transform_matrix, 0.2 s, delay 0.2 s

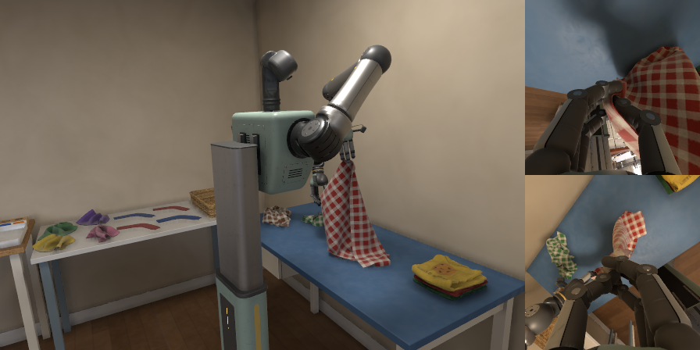R 478 48 1303, 23 0 -97, -66 -74 -15, 0, tips 0 2 140, 23 -6 141, 0 16 150, -23 -5 141. L 479 227 1056, -18 -36 -91, 43 -86 26, 0, tips 0 0 141, 23 5 141, 0 -14 148, -23 4 142. Base. Camera -630 -1044 1559, 51 84 -21, 85 -53 -5
right matrix: 0.720 -0.656 0.228 0.478 -0.674 -0.739 0.001 0.048 0.168 -0.155 -0.974 1.303; gripper: 0.000; thumb: 0.000 0.002 0.140; index: 0.023 -0.006 0.141; middle: 0.000 0.016 0.150; ring: -0.023 -0.005 0.141
left matrix: 0.883 0.433 -0.182 0.479 0.349 -0.864 -0.362 0.227 -0.314 0.256 -0.914 1.056; gripper: 0.000; thumb: 0.000 0.000 0.141; index: 0.023 0.005 0.141; middle: 0.000 -0.014 0.148; ring: -0.023 0.004 0.142
base: 0.000 0.000 0.000

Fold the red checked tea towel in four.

right matrix: 0.524 -0.814 0.251 0.488 -0.841 -0.541 -0.001 0.001 0.137 -0.211 -0.968 1.321; thumb: 0.000 0.014 0.133; middle: 0.000 -0.007 0.140
left matrix: 0.791 0.608 -0.069 0.490 0.563 -0.767 -0.307 0.230 -0.240 0.204 -0.949 1.119; thumb: 0.000 -0.013 0.133; middle: 0.000 0.007 0.140; ring: -0.023 0.004 0.141
